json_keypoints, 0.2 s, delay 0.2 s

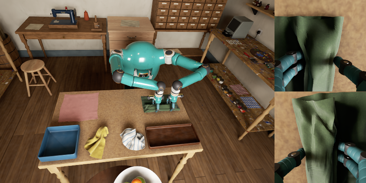R 471 62 18, -2 0 -100, -100 1 2, 52, tips 0 -35 145, 12 35 146, -12 34 146. L 472 182 20, -1 -1 -100, 100 0 -1, 51, tips 0 34 146, 12 -33 146, -12 -34 147. Base. Camera 1290 -266 1000, -71 14 -69, 13 99 7
{"right": {"points": [473.8, 61.6, 138.4, 507.3, 61.3, 17.6, 434.8, 62.2, 19.3], "thumb": [0.0, -35.0, 145.0], "index": [11.5, 34.6, 146.4], "middle": [-11.5, 34.5, 146.4]}, "left": {"points": [473.7, 183.7, 140.4, 507.6, 182.5, 20.0, 437.0, 182.3, 20.8], "thumb": [0.0, 34.4, 145.7], "index": [11.5, -32.9, 146.4], "middle": [-11.5, -33.7, 146.8]}, "base": [0.0, 0.0, 0.000]}

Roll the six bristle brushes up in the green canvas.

{"right": {"points": [471.8, 61.6, 138.5, 507.5, 61.3, 18.0, 432.8, 62.2, 19.0], "thumb": [0.0, -39.0, 145.1], "index": [11.5, 37.5, 146.4], "middle": [-11.5, 38.5, 146.4]}, "left": {"points": [471.9, 183.7, 140.3, 509.0, 182.5, 20.1, 433.9, 182.3, 20.4], "thumb": [0.0, 39.5, 145.7], "index": [11.5, -38.0, 146.4], "middle": [-11.5, -37.7, 146.8]}}
